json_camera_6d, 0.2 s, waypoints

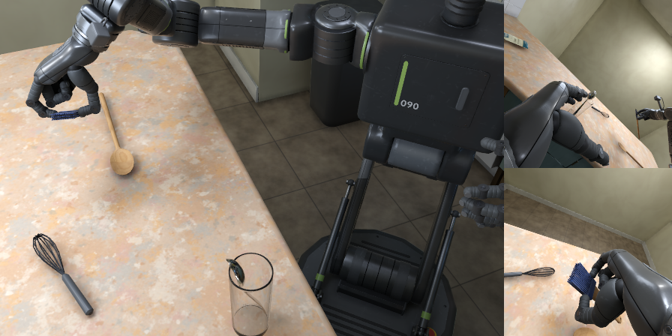R -305 -83 862, 1 83 55, -99 8 -10, 19, tips 17 23 107, 17 69 108, 6 46 63, -10 43 55, -22 42 51. L 313 1 704, -87 -23 43, 48 -61 63, 96, tips 15 12 123, 21 -106 124, 4 -106 125, -13 -107 122, -28 -104 102. Camera 773, 1 -70 -71
{"right": {"position": [-0.305, -0.083, 0.862], "rotation": [0.128, 0.549, -0.826, -0.992, 0.078, -0.102], "gripper": 0.019, "thumb": [0.017, 0.023, 0.107], "index": [0.017, 0.069, 0.108], "middle": [0.006, 0.046, 0.063], "ring": [-0.010, 0.043, 0.055], "little": [-0.022, 0.042, 0.051]}, "left": {"position": [0.313, 0.001, 0.704], "rotation": [-0.114, -0.757, -0.644, 0.477, -0.610, 0.633], "gripper": 0.096, "thumb": [0.015, 0.012, 0.123], "index": [0.021, -0.106, 0.124], "middle": [0.004, -0.106, 0.125], "ring": [-0.013, -0.107, 0.122], "little": [-0.028, -0.104, 0.102]}}

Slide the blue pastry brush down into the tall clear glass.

{"right": {"position": [-0.272, -0.075, 0.817], "rotation": [0.142, 0.427, -0.893, -0.990, 0.083, -0.118], "gripper": 0.005, "thumb": [0.017, 0.039, 0.101], "index": [0.020, 0.053, 0.100], "middle": [0.006, 0.045, 0.063], "ring": [-0.010, 0.043, 0.055], "little": [-0.021, 0.041, 0.051]}, "left": {"position": [0.313, 0.001, 0.704], "rotation": [-0.113, -0.757, -0.644, 0.476, -0.610, 0.634], "gripper": 0.096, "thumb": [0.015, 0.012, 0.123], "index": [0.021, -0.106, 0.124], "middle": [0.004, -0.106, 0.125], "ring": [-0.013, -0.107, 0.122], "little": [-0.028, -0.104, 0.102]}}
